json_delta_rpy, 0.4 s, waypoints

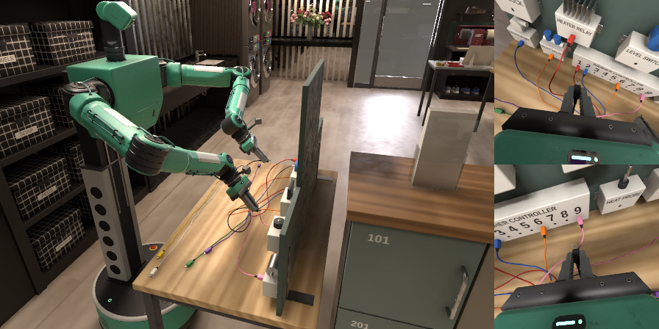R 660 -118 929, 64 -7 -77, -10 -99 0, 13. L 642 106 1032, 63 18 -76, 27 -96 0, 13. Base. Camera 955 -1148 1649, -27 85 -45, 96 29 -1

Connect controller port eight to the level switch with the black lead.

{"right": {"position": {"x": 61.5, "y": 10.9, "z": -39.1}, "rotation": {"roll": 0.6, "pitch": 0.1, "yaw": 5.9}, "grip": 0.00}, "left": {"position": {"x": 33.6, "y": -42.2, "z": -1.3}, "rotation": {"roll": 0.2, "pitch": 0.2, "yaw": -14.1}, "grip": 0.00}, "base": {"forward": 0.1, "left": 0.0, "turn_left": 0.0}}
